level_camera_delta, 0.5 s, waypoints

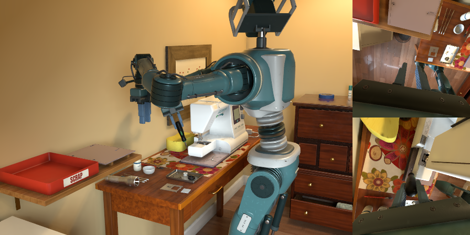R 6 433 1815, 33 94 1, 94 -33 2, 25. L -120 284 1293, 0 100 0, 51 0 86, 23. Base. Camera 1382, 0 21 98, 100 2 0

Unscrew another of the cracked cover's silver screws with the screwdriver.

R499502500459381499475 L500500500
